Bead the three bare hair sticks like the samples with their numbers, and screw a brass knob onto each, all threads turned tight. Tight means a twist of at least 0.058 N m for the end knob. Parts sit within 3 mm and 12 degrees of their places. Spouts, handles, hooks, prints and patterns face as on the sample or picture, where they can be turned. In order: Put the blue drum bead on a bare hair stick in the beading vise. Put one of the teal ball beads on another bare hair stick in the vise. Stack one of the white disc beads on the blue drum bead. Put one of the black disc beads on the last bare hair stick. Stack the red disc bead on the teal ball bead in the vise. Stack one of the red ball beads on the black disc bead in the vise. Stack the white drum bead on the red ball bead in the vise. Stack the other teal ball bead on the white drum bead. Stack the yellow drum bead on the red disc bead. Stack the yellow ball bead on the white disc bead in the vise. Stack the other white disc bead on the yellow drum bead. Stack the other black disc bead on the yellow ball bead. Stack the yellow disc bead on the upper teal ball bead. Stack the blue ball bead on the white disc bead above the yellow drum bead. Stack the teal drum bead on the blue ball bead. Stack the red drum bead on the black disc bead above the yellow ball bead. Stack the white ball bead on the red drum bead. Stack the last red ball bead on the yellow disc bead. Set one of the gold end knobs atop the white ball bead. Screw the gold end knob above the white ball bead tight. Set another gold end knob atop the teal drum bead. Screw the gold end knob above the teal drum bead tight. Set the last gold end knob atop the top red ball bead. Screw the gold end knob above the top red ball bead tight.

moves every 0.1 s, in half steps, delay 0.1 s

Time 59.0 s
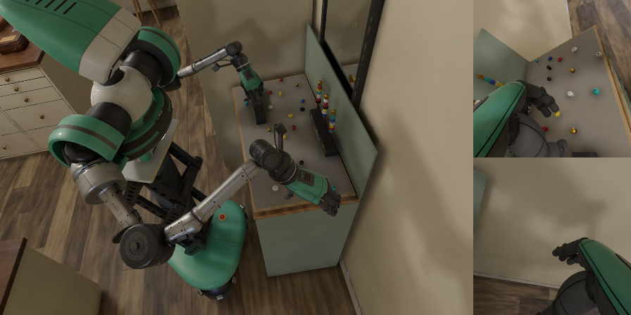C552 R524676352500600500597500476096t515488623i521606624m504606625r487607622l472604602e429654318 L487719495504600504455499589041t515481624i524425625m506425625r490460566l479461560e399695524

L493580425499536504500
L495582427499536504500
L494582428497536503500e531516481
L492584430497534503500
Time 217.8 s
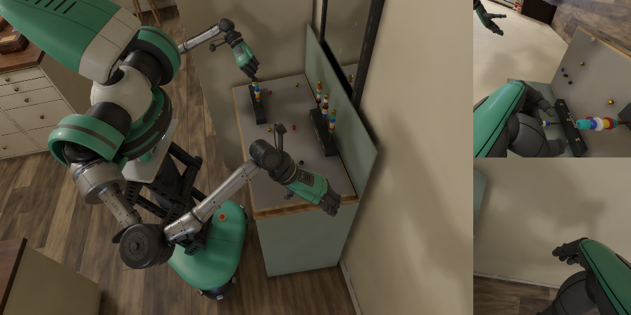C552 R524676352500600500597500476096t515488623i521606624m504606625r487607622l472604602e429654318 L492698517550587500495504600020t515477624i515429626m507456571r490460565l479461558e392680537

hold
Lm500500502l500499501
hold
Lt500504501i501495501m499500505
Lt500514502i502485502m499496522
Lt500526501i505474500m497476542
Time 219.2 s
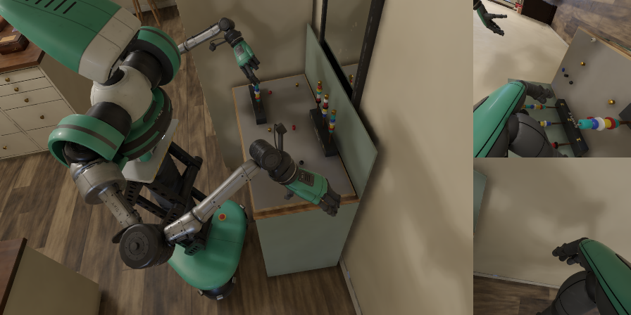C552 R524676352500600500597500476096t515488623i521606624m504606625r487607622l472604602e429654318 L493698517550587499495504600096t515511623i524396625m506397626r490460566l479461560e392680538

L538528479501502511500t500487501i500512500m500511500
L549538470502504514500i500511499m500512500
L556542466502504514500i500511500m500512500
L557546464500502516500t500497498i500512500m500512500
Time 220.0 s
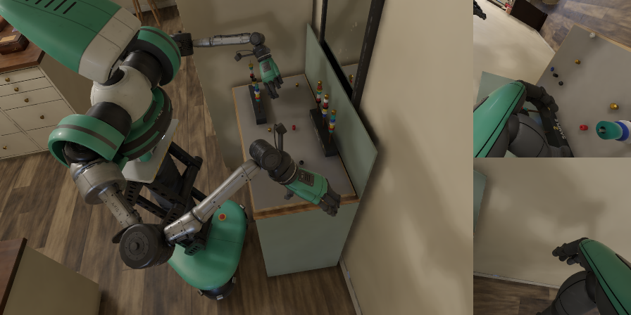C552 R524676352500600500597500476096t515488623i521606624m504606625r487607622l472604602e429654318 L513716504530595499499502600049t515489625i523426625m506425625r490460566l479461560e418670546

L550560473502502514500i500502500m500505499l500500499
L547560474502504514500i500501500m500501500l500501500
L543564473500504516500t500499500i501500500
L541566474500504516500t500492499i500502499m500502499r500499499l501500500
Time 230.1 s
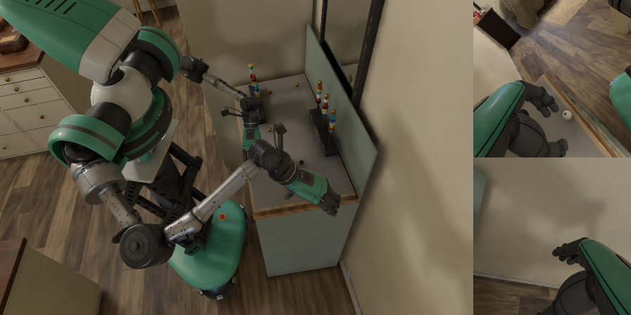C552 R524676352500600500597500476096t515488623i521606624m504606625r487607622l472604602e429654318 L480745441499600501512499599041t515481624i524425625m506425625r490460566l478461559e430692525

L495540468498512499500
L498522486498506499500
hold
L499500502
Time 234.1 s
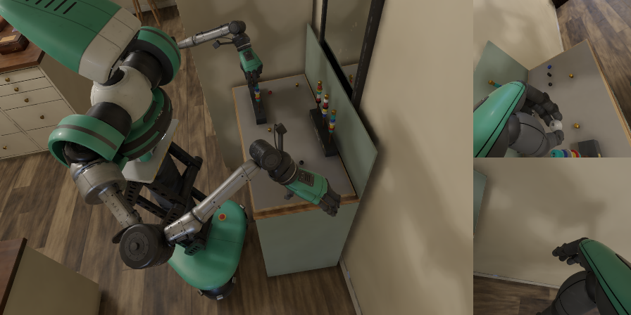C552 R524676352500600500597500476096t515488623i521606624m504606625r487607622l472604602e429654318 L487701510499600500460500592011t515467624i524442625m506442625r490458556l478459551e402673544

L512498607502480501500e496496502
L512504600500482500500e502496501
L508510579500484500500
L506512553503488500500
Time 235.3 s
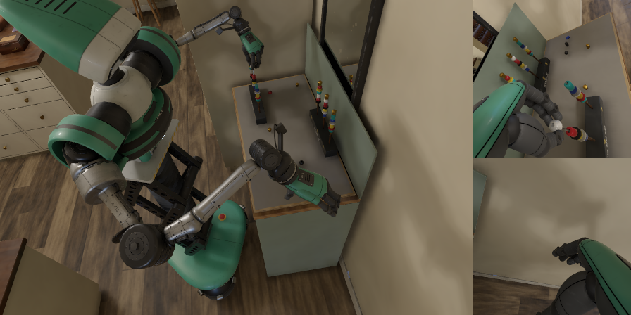C552 R524676352500600500597500476096t515488623i521606624m504606625r487607622l472604602e429654318 L490703539497600500442498582011t515467624i524442625m506442625r490457556l478459551e401672545

L501518498500500503500
L500516500
L500512500
L498508499
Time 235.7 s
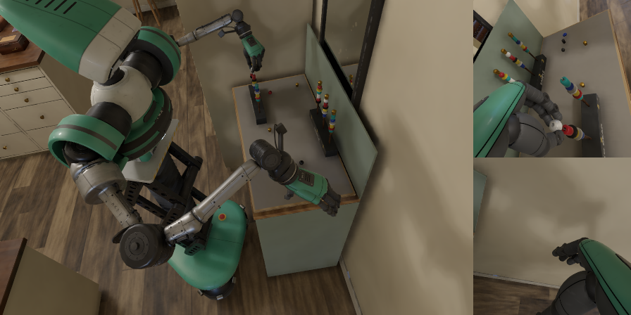C552 R525676352500600500597500476096t515488623i521606624m504606625r487607622l472604602e429654318 L490707539495600501442496582011t515467624i524442625m506442625r490457556l478459551e402672545

L500504500
hold
hold
L500514500
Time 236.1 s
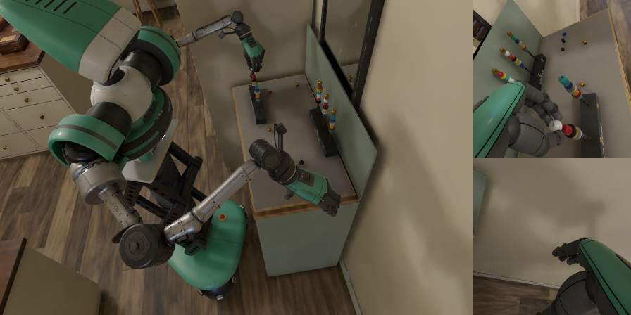C552 R524676352500600500597500476096t515488623i521606624m504606625r487607622l472604602e429654318 L490708539495600501442497582011t515467624i524442625m506442625r490457556l478459551e402672545

L498526499
L498522499
L500508500
hold
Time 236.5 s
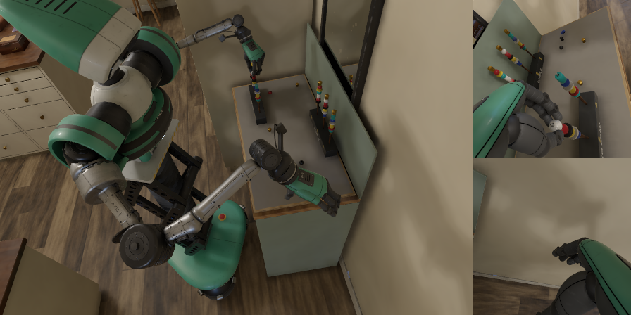C552 R524676352500600500597500476096t515488623i521606624m504606625r487607622l472604602e429654318 L490712539495600501442497582011t515467624i524442625m506442625r490457556l478459551e401673544

hold
Lt501489497i499505498m500506497
L500498500500502500500t500496499i500502499m500502499
L500498500500500500500t500501500i500499500m500499500
L500500500500498500500t500501500i500499500m500499500
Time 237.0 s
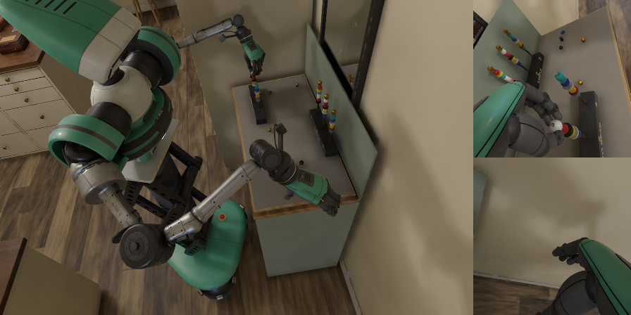C552 R524676352500600500597500476096t515488623i521606624m504606625r487607622l472604602e429654318 L490712539495600501443497582012t515468625i524442625m506441625r490457556l478459551e401673544

Lt500501500i500498500m500498500
L500496500500502500500t500502500i500497500m500498500
L500474500t500505500i500494500m500493500r500501501l500501501
L500452500500498500500t500508500i499490501m500489500r500501502l501502503
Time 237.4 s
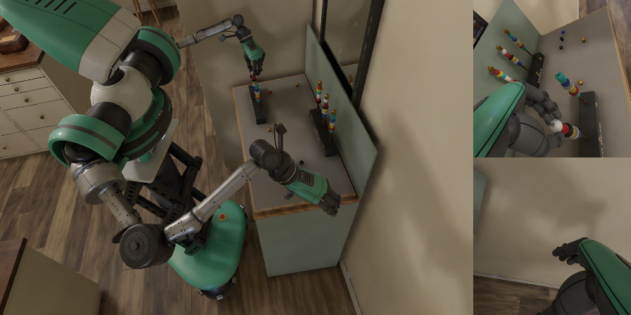C552 R524676352500600500597500476096t515488623i521606624m504606625r487607622l472604602e429654318 L490711539495600501443497582017t514470625i524439625m506439626r490457556l478459551e401673544

L502448501500490500500t500506500m500492500r500502506l501502505e499488507
L505458507502482501500r500501504
L512472514502474501500t501500500i500499500
L519484521503466500500r500500502l500500502
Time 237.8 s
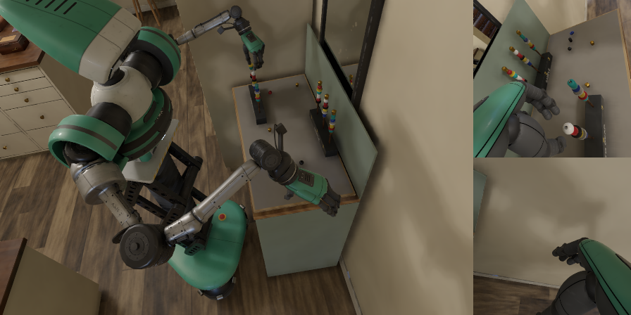C552 R524676352500600500597500476096t515488623i521606624m504606625r487607622l472604602e429654318 L491701540495600501435496576032t514477625i523430626m506430626r490459561l479461556e402671545

L521492525504462501500
L521494525503462503500r500500502l500500502
L521496525504462501500r500500502
L522498523504462501500r500500502l500500502
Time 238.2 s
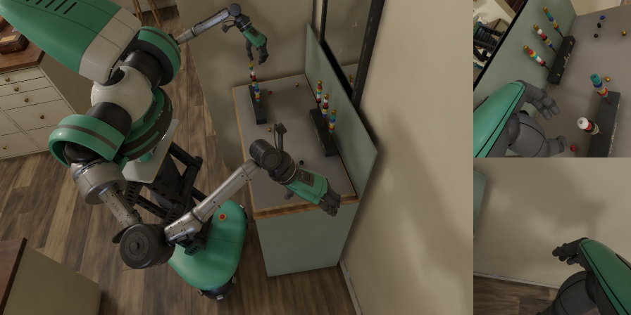C552 R524676352500600500597500476096t515488623i521606624m504606625r487607622l472604602e429654318 L496699545493600502417493556032t515476625i524430626m506430626r490459563l478461558e402671546

L522500523504462501500r500500502
L521502525504462501500r500500502e502490504
L521506525504462501500
L521512522504462501500
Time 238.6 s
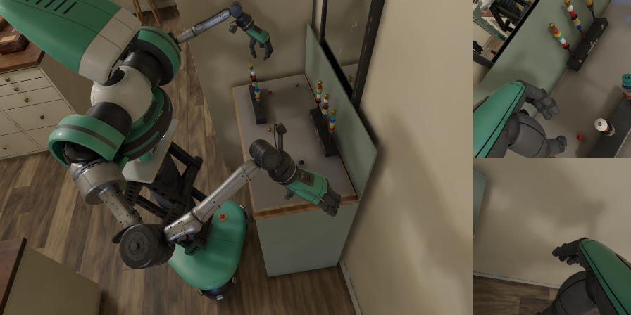C552 R524676352500600500597500476096t515488623i521606624m504606625r487607622l472604602e429654318 L500700551491600503405491530032t515476625i524430626m506430626r490459565l478461559e402670546

L518518519504462501500
L515522517504462501500
L512524514504462501500
L511526512504462501500
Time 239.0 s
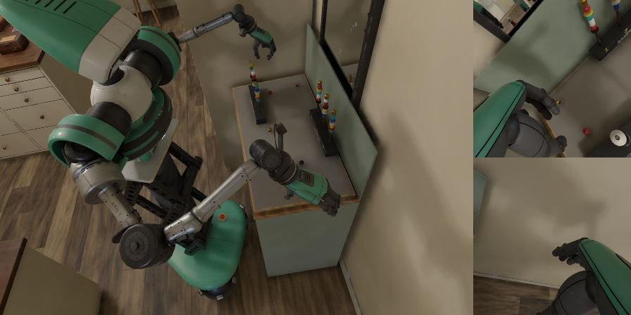C552 R524676352500600500597500476096t515488623i521606624m504606625r487607622l472604602e429654318 L504704555489599503401489502032t515476625i524430626m506430626r490459566l478461559e403669546

L510528510504462501500
L508530509504462501500
L507532508504462501500e507496503
L507532508504462501500
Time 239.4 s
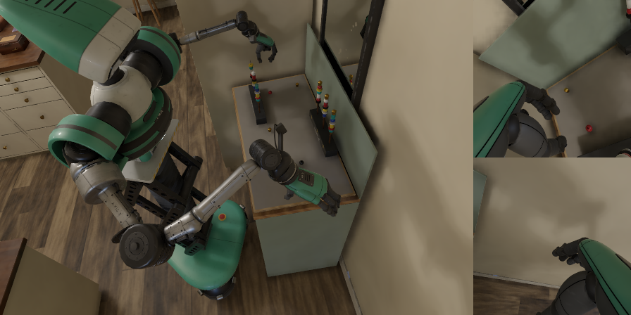C552 R524676352500600500597500476096t515488623i521606624m504606625r487607622l472604602e429654318 L505710557488599503404489473032t515476625i524430626m506430626r490459566l478461559e404670546

L505532507504462501500
L506530505504462501500
L505532504503462503500
L503532505503462503500
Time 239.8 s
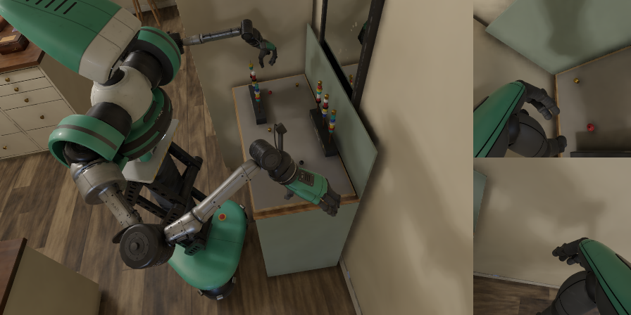C552 R524676352500600500597500476096t515488623i521606624m504606625r487607622l472604602e429654318 L507717558486599502416489447032t515476625i524430626m506430626r490459566l478461559e407669547

L502532504504460501500
L502532504504460501500
L503532503504462501500e530496501
L503532503503462503500
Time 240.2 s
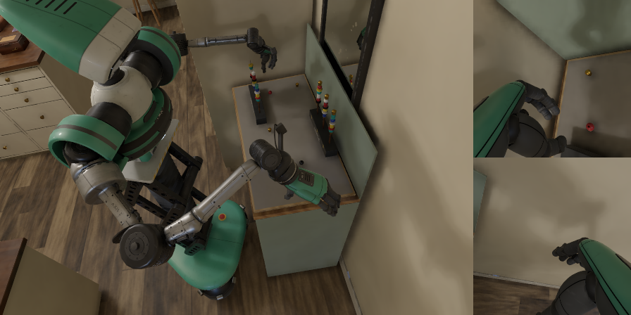C552 R524676352500600500597500476096t515488623i521606624m504606625r487607622l472604602e429654318 L507724559484599500435490425032t515476625i524430626m506430626r490459566l478461559e412670546

L503532503503462503500
L502532501504462501500
L500532503504462501500
L500532503504462501500
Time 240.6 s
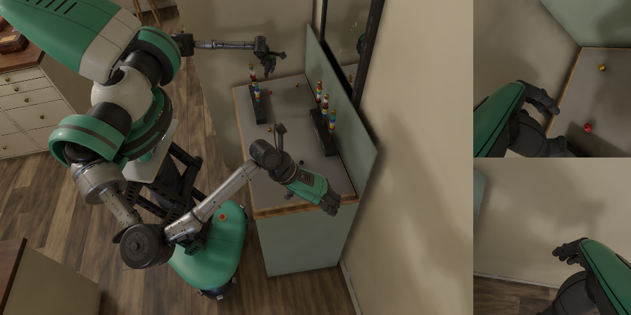C552 R525676352500600500597500476096t515488623i521606624m504606625r487607622l472604602e429654318 L508731560483599499458492409032t515476625i524430626m506430626r490459566l478461559e419670546

L502532501503462503500
L502532501503462503500
L502532501504462501500
L500534500504462501500
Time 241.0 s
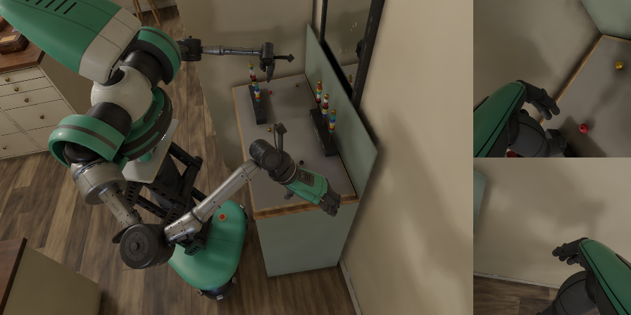C552 R524676352500600500597500476096t515488623i521606624m504606625r487607622l472604602e429654318 L508738560482598497486494401032t515476625i524430626m506430626r490459566l478461559e427675542

L500532500504462501500
L500532500503464503500
L500532500503464503500
L500532500504462501500
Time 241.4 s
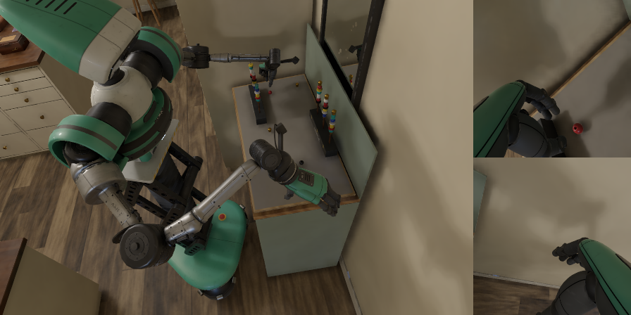C552 R524676352500600500597500476096t515488623i521606624m504606625r487607622l472604602e429654318 L508746560482598495513497401032t515476625i524430626m506430626r490459566l478461559e434681535

L499532502504462501500
L499530502504464501500
L500524500503472500500
L500518500503480500500
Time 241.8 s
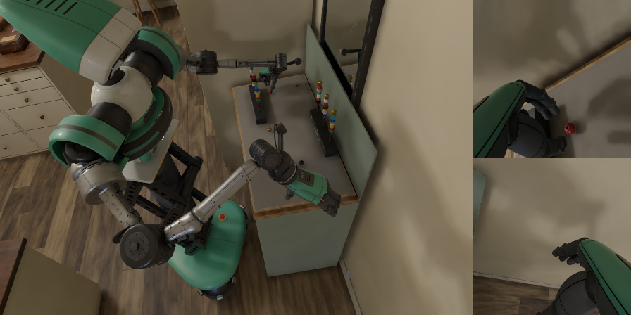C552 R525676352500600500597500476096t515488623i521606624m504606625r487607622l472604602e429654318 L508752560483598493540500408032t515476625i524430626m506430626r490459566l478461559e443684527

L500508500502490501500
hold
L500498500500500500500
hold
L500502500
L500510500
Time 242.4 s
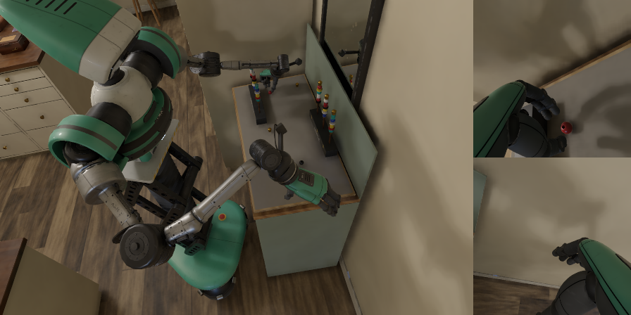C552 R524676352500600500597500476096t515488623i521606624m504606625r487607622l472604602e429654318 L508754560483598492545501411032t515476625i524430626m506430626r490459566l478461559e446685524

L500520500
L500524500
L500522500
L500518500
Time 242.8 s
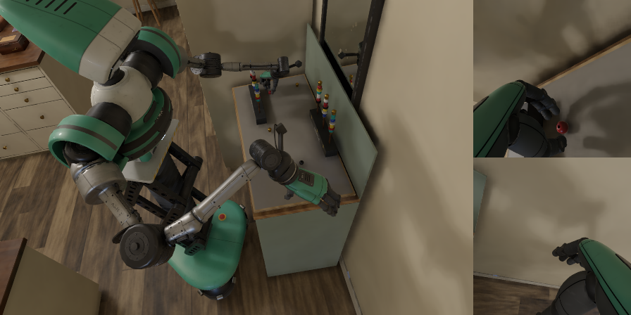C552 R524676352500600500597500476096t515488623i521606624m504606625r487607622l472604602e429654318 L508758560483598492545501411032t515476625i524430626m506430626r490459566l478461559e447685523

L500512500
L500506500
hold
hold
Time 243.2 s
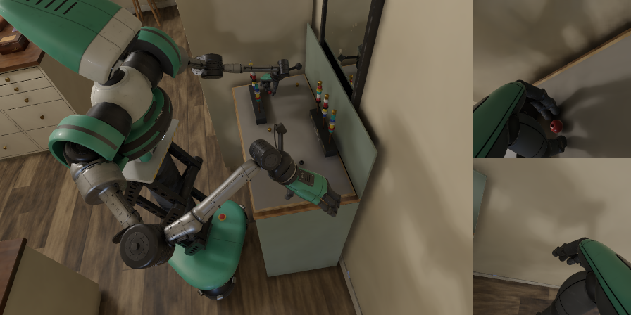C552 R524676352500600500597500476096t515488623i521606624m504606625r487607622l472604602e429654318 L508760560483598493545501411032t515476625i524430626m506430626r490459566l478461559e449685521

L498502499500498500500t500494500i500506500m500506500
hold
Lt500494500i500506500m500506500
L500502500498502499500t500495499i500508499m500506499
Lt500495500i500508499m500506500
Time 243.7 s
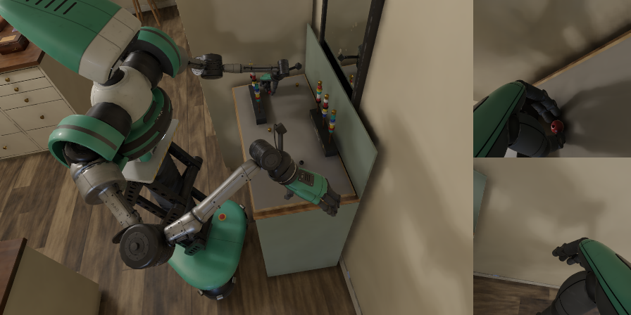C552 R524676352500600500597500476096t515488623i521606624m504606625r487607622l472604602e429654318 L508760560484598493546501411022t515471625i524433626m506435626r490459566l478461559e449685521

L501502498500500500500t500495500i500508499m500506500
Li499507500m500505500
L500500497t500498499i499502499m500502499
L500486497t500493498i499503499m500503498r500500499l501500499
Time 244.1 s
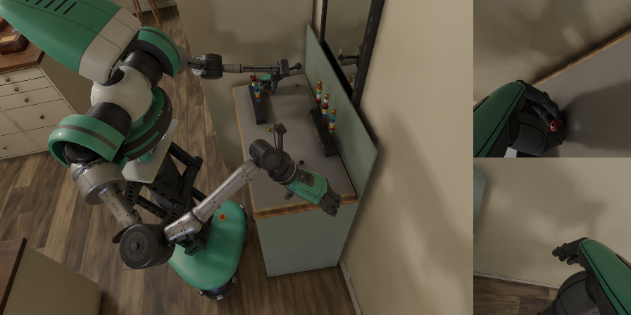C552 R524676352500600500597500476096t515488623i521606624m504606625r487607622l472604602e429654318 L508760560484598493546501411013t515468625i524440626m506441626r490459566l478461559e448685521

L500466500498502499500t501487496i499505498m500505497r500500497l501500497
L500442503498510499500t501488496i499505498m500504498
L499426502500520500500i499506498m499505498r500500497e464482545
L497418500500530500500t500489497m499506498r500500497l501499498
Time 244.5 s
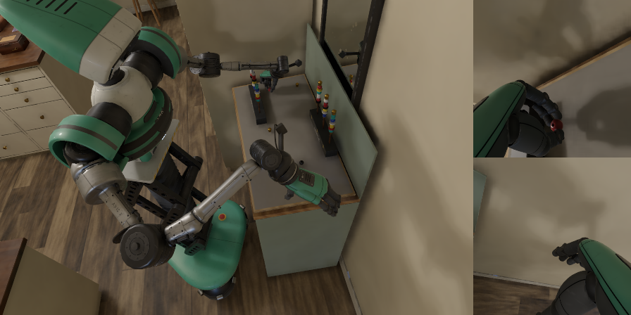C552 R525676352500600500597500476096t515488623i521606624m504606625r487607622l472604602e429654318 L508754560484598493543501410011t516466624i524440626m507441625r490459563l479461557e445685525

L498418499499534502500t501488496i499507498l501499498
L498418499499536502500t501486496m500507497r500500497l500499498
L497418500499536502500t501485495i498508498l500500498
L493418499499536502500r500499497l500500498
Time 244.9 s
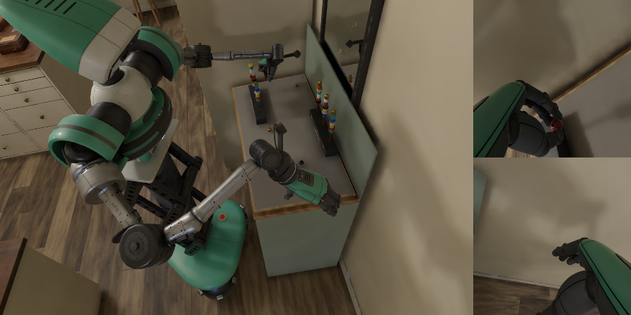C552 R524676352500600500597500476096t515488623i521606624m504606625r487607622l472604602e429654318 L508736560483598497520501402010t515466624i524440625m506442625r490459560l479460555e436679535

L493418499500536500500l500499498
L491418498500536500500r500499498l500499498
L488418498500534500500t501488496i499507497r499499498
L483420499499534502500t500489497i499506498m500505498l500499499
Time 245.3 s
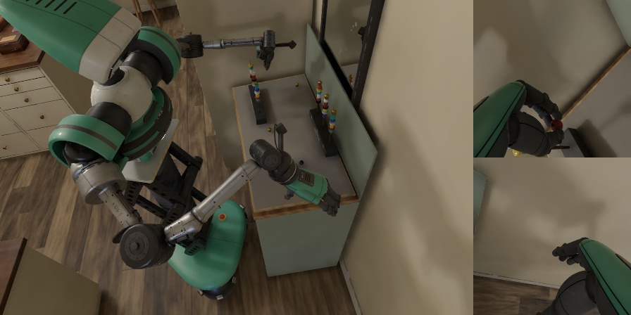C552 R524676352500600500597500476096t515488623i521606624m504606625r487607622l472604602e429654318 L506719560483598502493501400010t515466624i524440626m506442625r490458558l479459552e428671544

L479424501499536502500t500488497m500506498r499499499
L469438501500532500500t501486496i499507498r500499499
L458454502500528500500t501485495m500507497
L442478505500530500500e427524492
